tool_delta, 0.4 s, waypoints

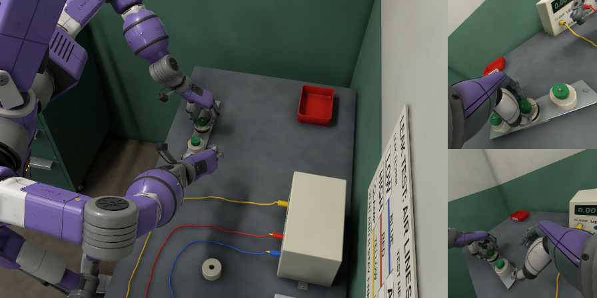R -69 1004 814, -19 64 74, 97 0 25, 57, tips 15 11 124, 24 83 126, 6 83 125, -10 40 67. L -66 1082 1015, 0 100 -1, -100 0 5, 35, tips 15 -21 125, 24 -72 125, 6 -72 126, -10 -40 66. Base. Camera 1937, 0 77 64, 100 0 0

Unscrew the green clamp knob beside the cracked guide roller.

R501500499500500500501t500500500i500500500m500500500r500500500 L500500499500500500499t500500500i500500500r500500500 B500500500
